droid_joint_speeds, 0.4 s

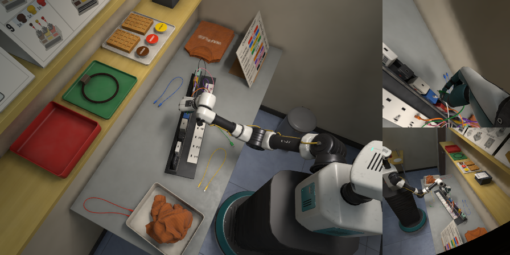R joints 35 20 82 6 -81 -11, 586 -426 207, -3 -30 -95, 100 0 -3, 0, tips 16 37 125, 16 54 126, 7 45 63, -10 43 56, -22 42 51. Torso joints 440. Base. Camera 470 241 1352, 6 -45 -89, -98 -17 2

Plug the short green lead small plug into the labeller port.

[-0.15, -0.34, -0.29, -0.83, 0.59, 0.00, 1.00, 0.000, 0.000, 0.000, 0.000, 0.000, 0.000, 0.000, 0.000, 0.000, 0.000, 0.000, 0.000, 0.000, 0.000, 0.000, 0.000, 0.000, 0.000, 0.000]
